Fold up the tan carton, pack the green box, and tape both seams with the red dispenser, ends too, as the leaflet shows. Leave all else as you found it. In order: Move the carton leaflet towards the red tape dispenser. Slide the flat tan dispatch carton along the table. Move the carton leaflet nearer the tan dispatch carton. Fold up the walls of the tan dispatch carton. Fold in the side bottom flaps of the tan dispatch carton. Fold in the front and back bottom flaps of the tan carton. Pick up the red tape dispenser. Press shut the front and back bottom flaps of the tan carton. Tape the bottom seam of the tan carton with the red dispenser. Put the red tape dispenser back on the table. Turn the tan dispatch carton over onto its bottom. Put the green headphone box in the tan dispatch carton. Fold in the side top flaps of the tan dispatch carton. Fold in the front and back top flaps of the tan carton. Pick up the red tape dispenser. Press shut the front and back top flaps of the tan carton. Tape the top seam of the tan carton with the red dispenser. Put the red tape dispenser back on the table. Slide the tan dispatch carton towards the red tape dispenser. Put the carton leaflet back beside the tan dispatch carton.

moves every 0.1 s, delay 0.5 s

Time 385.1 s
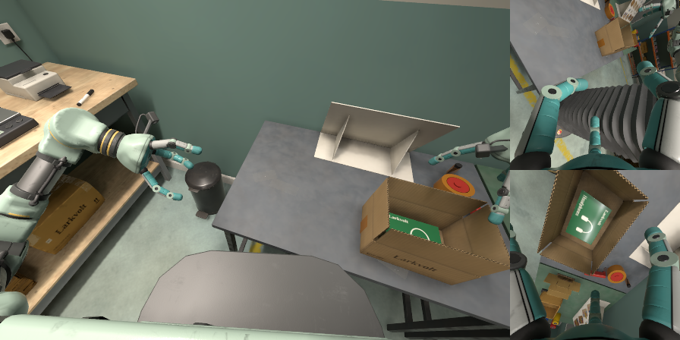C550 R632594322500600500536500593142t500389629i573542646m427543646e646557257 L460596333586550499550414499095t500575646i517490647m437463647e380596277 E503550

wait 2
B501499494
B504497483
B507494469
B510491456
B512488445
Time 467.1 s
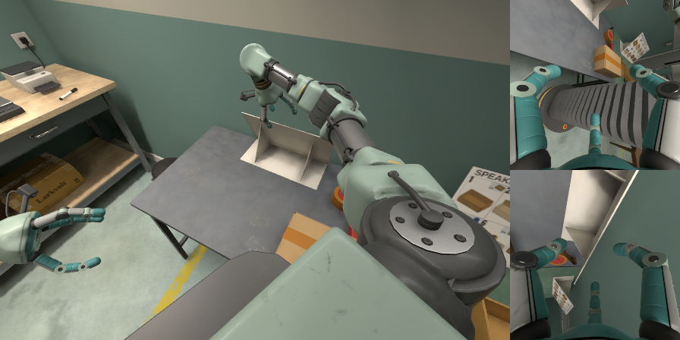C548 R525609423542588523550457575090t500446647i534520646m444532652e549567358 L414606301579550535546413520111t500564647i555468646m445469647e379594212 E462548

R500499498m504497499
Rm505497499
R499499497m505497498
R500499497m505497498
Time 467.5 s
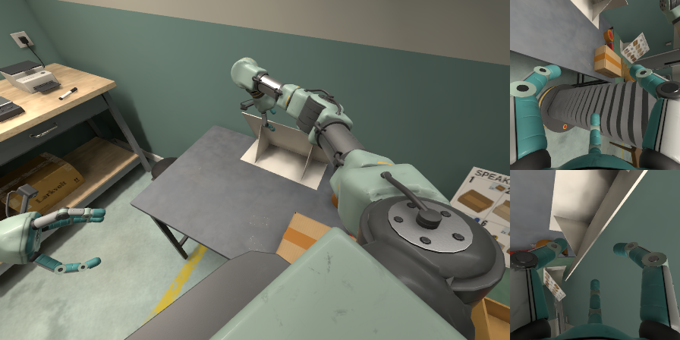C548 R527613425552582526542450576085t500446647i534520646m451529652e544569357 L415606300579550535546413520111t500564647i555468646m445469647e379594212 E462548

Rm505497498
Rm505497498
Rm505497498
hold
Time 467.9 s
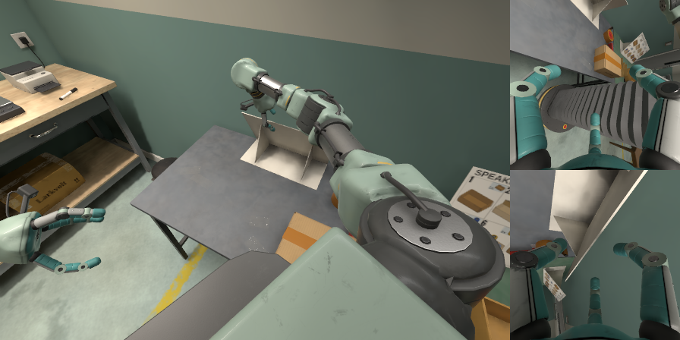C548 R526613425551582526542450576080t500446647i534520646m456525651e544569358 L414606301579550535545413520111t500564647i555468646m445469647e379594212 E462548

R504504498
R510515500
R516526502
R520532505
R520531505
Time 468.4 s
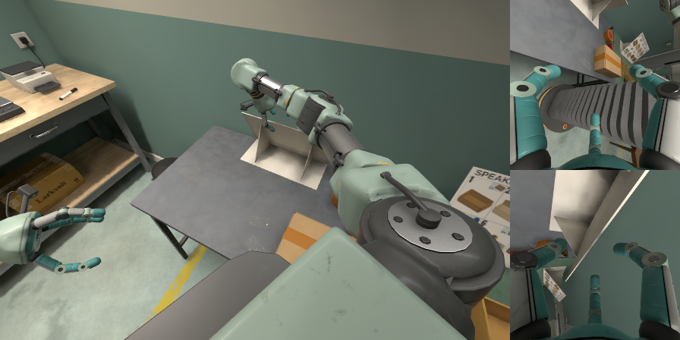C548 R526613425551582526542450576074t500446647i534520646m465520647e544569358 L414606301579550535546413520111t500564647i555468646m445469647e379594212 E462548

R519530504
R512524499
R504517493
R499509491
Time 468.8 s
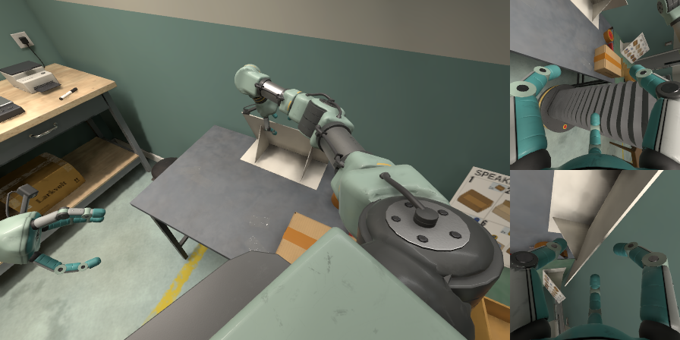C548 R530619426551582526542450576073t500446647i534520646m466520647e545571357 L414606301579550535545413520111t500564647i555468646m445469647e379594212 E462548

R498503492
hold
hold
hold
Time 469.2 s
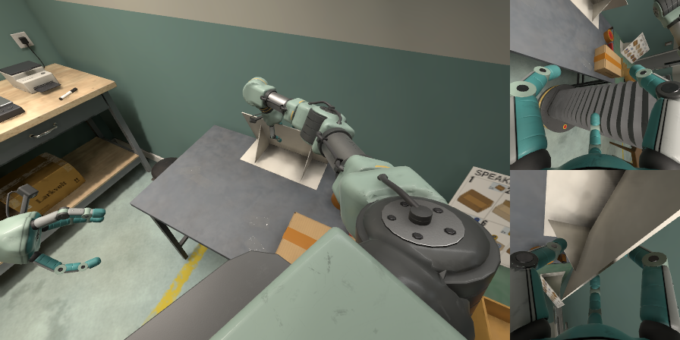C548 R535630428552582525542450576073t500446647i534520646m466520647e547576356 L414606300579550535546413520111t500564647i555468646m445469647e379594212 E462548

Ri499499501m499499499
Rm499498499
Ri499498501m498497499
R499497497
Ri499498499m499497500
hold
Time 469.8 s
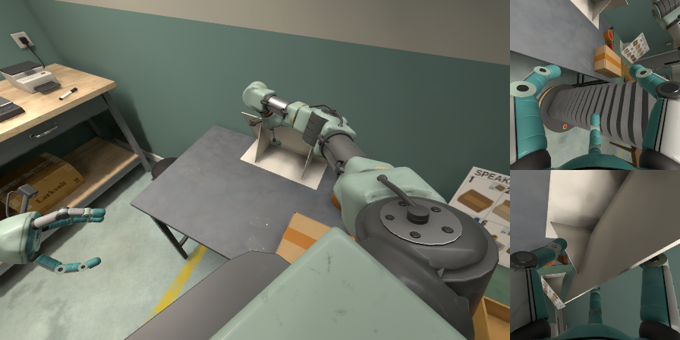C548 R535632426551582526542450576073t500446647i534520647m466520646e549578355 L414606301579550535546413520111t500564647i555468646m445469647e379594212 E462548

Ri500499498m501499501
Ri501500498m502500502
Ri502501498m503502502
Rt500520500i503502499m504502501
Rt500511503i503502501m504501499
Rt500519500i502500503m502499498
Rt500526492i498498502m499499498
Rt500527490i498498501m496498498
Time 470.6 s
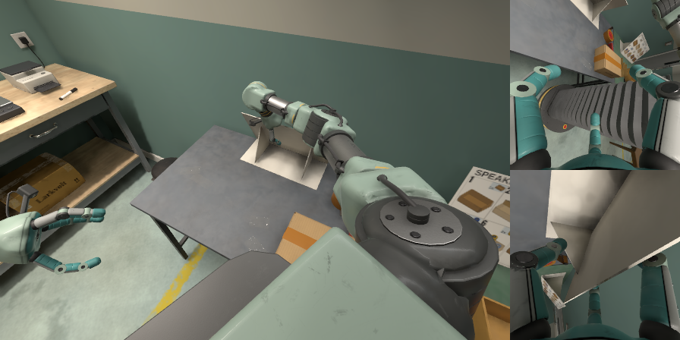C548 R534632426551582526542450576072t500446647i533519646m465519647e549578355 L414606301579550535546413520111t500564647i555468646m445469647e379594212 E462548

Rt500524490i497499500m493496499
Rt500518492i497498499m492495499
Rt500516493i496498499m493496501
Rt500515492i499499499m496497501
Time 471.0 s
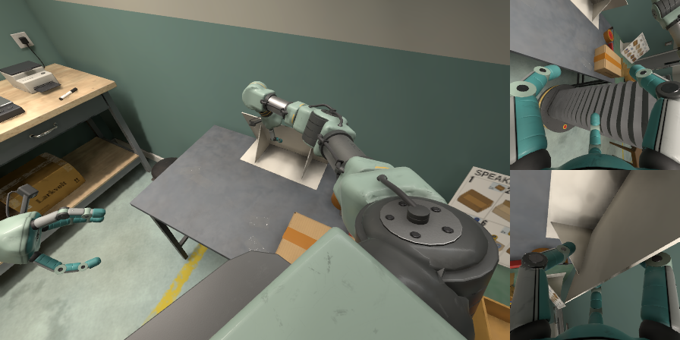C548 R534632426551582526542450576064t500460649i537521646m469521647e548578355 L414606301579550535546413520111t500564647i555468646m445469647e379594212 E462548

Rt500514492m501499502
Rt500513492i501501500m507500502
R501498498t500512494i502501500m512501501
Rt500513490i503499501m515500500
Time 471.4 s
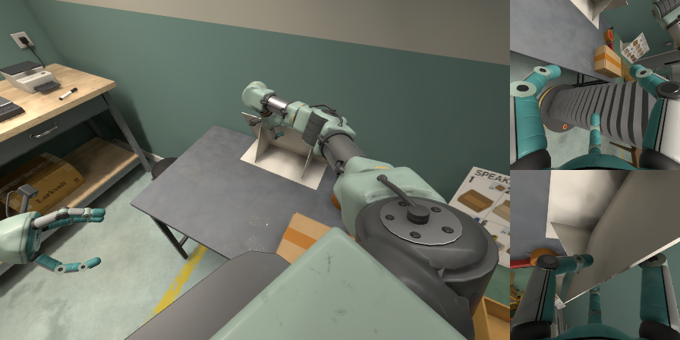C548 R534632426551582526542450576044t500491637i534520647m464519646e549578355 L414606301579550535546413520111t500564647i555468646m445469647e379594212 E462548

Rt500516483i503496501m515496497
Rt500515486i503491501m508493497
R500496497501500500500i501487500m499488497
R499485496504500498500i497484499m495489498
